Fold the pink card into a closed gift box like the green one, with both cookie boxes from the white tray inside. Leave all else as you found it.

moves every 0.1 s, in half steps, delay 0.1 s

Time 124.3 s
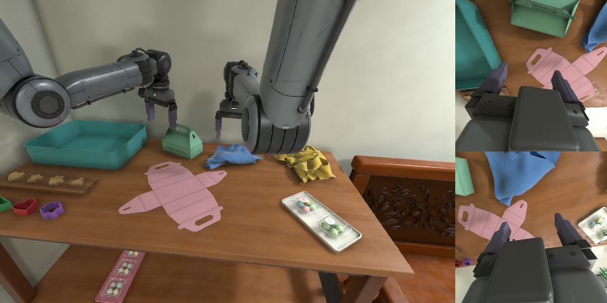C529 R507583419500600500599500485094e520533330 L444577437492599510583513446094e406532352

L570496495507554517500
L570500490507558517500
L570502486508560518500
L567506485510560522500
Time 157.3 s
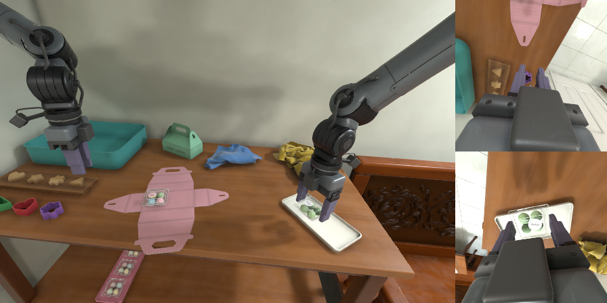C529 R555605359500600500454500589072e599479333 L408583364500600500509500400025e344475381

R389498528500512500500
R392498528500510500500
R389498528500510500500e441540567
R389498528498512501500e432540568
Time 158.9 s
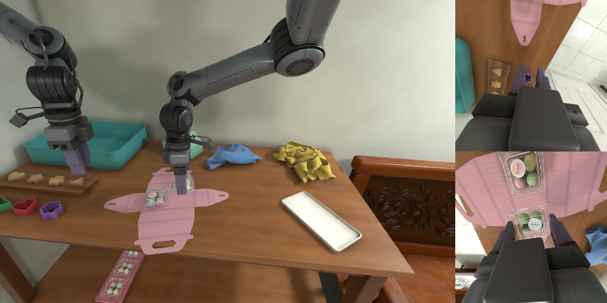C529 R467606380500600499484501599072e535506369 L408583364500600500509500400025e344475381

R500510500
hold
hold
R502508499
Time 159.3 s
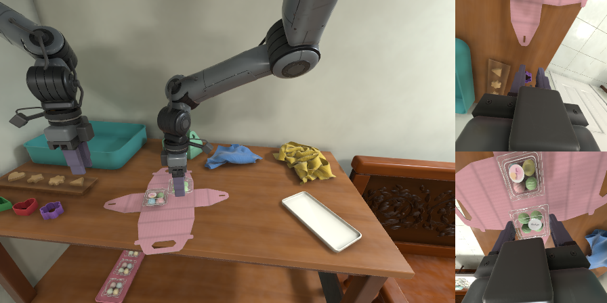C529 R467608381500600500484500599072e533507369 L408583364500600500509500400025e344475380

R502516499
R502524499
R501532502
R501532502
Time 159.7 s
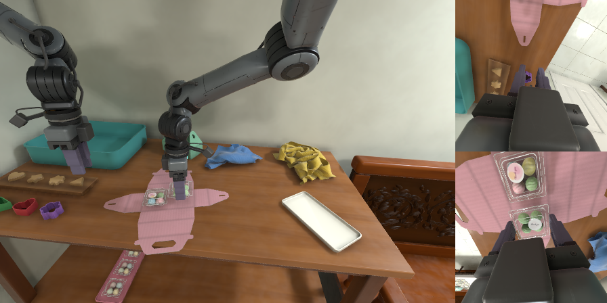C529 R467612380500600500484500599072e532508368 L408583364500600500509500400025e344475380

R500526500
R499516498
R500508500500500500513
hold
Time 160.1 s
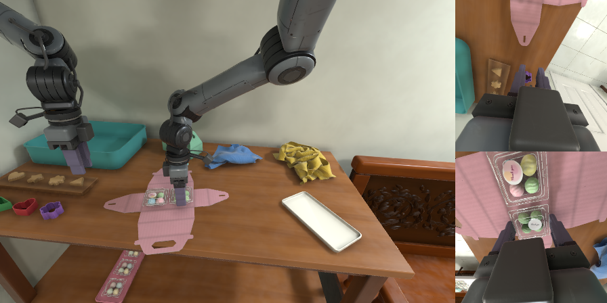C529 R467617380500600500484500599072e530510367 L408583364500600500509500400025e344475380

R500502500
hold
R500500500
hold
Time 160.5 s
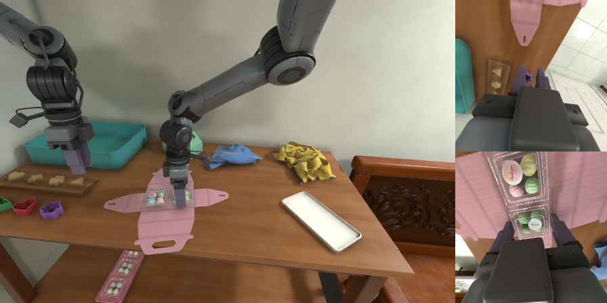C529 R467617380500600500484500599084e530510366 L408583364500600500509500400025e344475380

hold
hold
R503484501501500502500 L516506491
R507468501500500504497 L533514481500498500500
R528464505497500515500e568478508 L560524469
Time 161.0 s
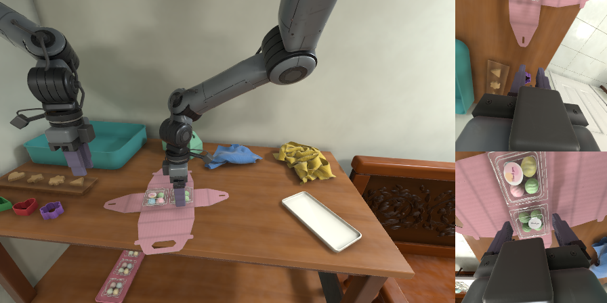C529 R467614381498600500484500599085e533509367 L411584362500600499509499400025e347478383

R548466508494500526500 L578530459500498500500
R567476509493500536500 L590534452500496500500
R567492509493500541497 L589534450500496500500e612570524
R548514508497500531500 L589534450500496500500e614568512
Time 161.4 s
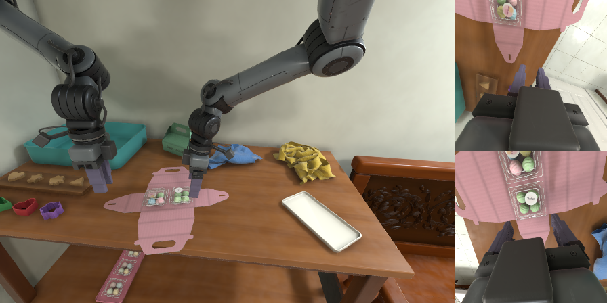C529 R480609382474597495484500599079e558504363 L430591352500600499512500401025e369494390

R525532504499500519497 L585534452e611566497
R507540501498500508500 L583534451500498500500e605560487
R502538499499500503497 L585534452500496500500e599554477
R500528500 L586534454e596550467
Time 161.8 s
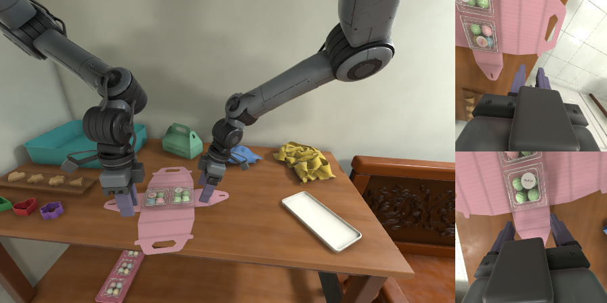C529 R483616383466594494484500599073e560506359 L449599342500600500514500401025e393507387

R502520499500500500497 L584534453500498500500e587544463
R500512500 L566538463502498499500e566534466
R498508501500500500497 L543542478502498499500e543524474
R498510501 L517536490
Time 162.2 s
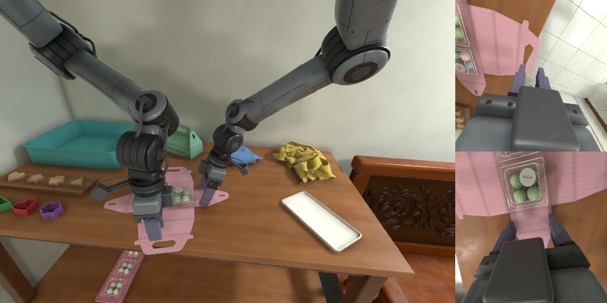C529 R483618383465594494483500599067e559507359 L463607334500600500516500401025e407514381

R500510500501502497497 L503524498
L497512499
R500510500500500500497 L497504499
hold
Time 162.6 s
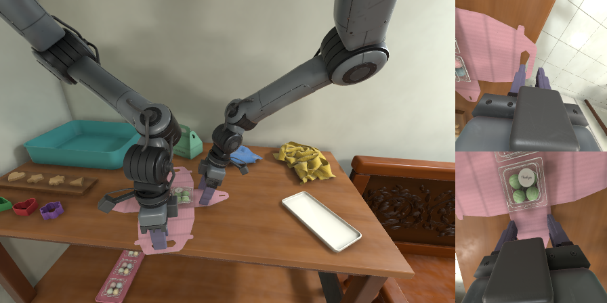C529 R483618383466594494484500599063e559507359 L465611333500600500516500401025e409516379

R499510498500500500497
hold
hold
L500506500
L500514500
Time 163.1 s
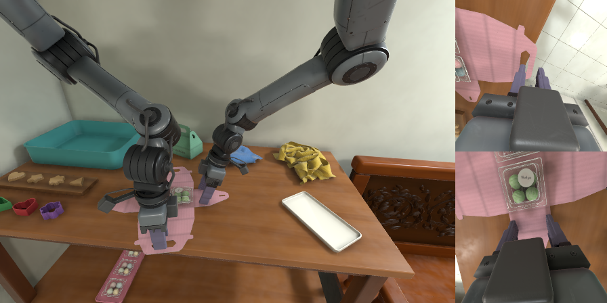C529 R483619383466594494484500599060e559507359 L464611333500600500516500401025e409516379

L499524498
R501508497500500500497 L497532499
R501508497500500500497 L497530499
R501508497500500500497 L498524501
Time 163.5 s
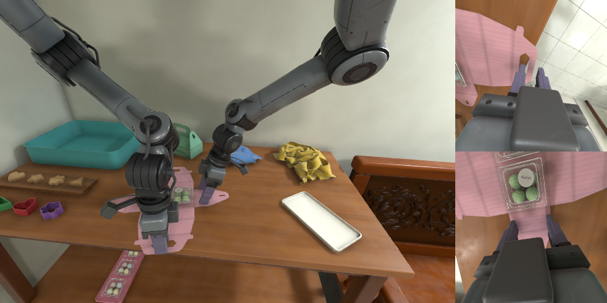C529 R483618383466594494484500599060e559507359 L464617333500600500516500401025e409517377

R501508497500500500497 L500516500
L499508498
hold
L499502498498500501495
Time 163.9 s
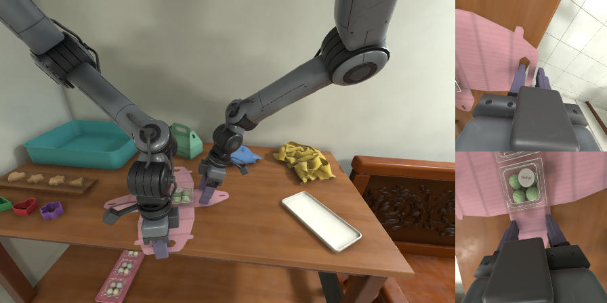C529 R483618383466594494484500599058e559507359 L464620334500600501516501401025e410518377

hold
hold
hold
hold
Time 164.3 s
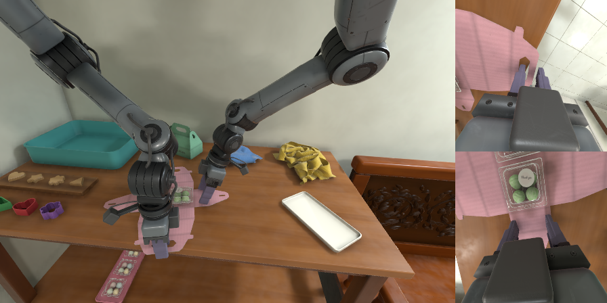C529 R483618383466594494484500599058e559507359 L464620334500600500516500401021e410518377

L499502494500500500495
hold
L500502496497500499495
hold
